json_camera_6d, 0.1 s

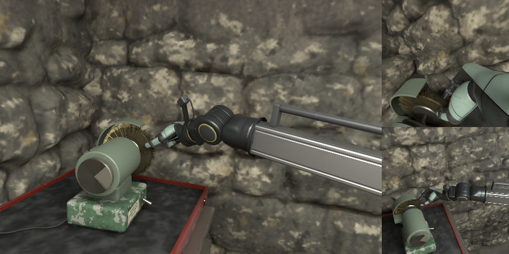R -111 44 799, -88 42 23, 16 -20 97, 9, tips 15 29 124, 16 60 125, 6 44 66, -10 42 57. Camera 1344, 7 -97 -21
{"arm": {"position": [-0.111, 0.044, 0.799], "rotation": [-0.451, -0.886, -0.111, 0.159, -0.202, 0.966], "gripper": 0.009, "thumb": [0.015, 0.029, 0.124], "index": [0.016, 0.060, 0.125], "middle": [0.006, 0.044, 0.066], "ring": [-0.010, 0.042, 0.057]}}

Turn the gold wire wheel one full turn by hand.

{"arm": {"position": [-0.107, 0.064, 0.803], "rotation": [-0.399, -0.909, -0.120, 0.159, -0.198, 0.967], "gripper": 0.000, "thumb": [0.016, 0.043, 0.120], "index": [0.018, 0.047, 0.120], "middle": [0.006, 0.044, 0.064], "ring": [-0.010, 0.042, 0.056]}}
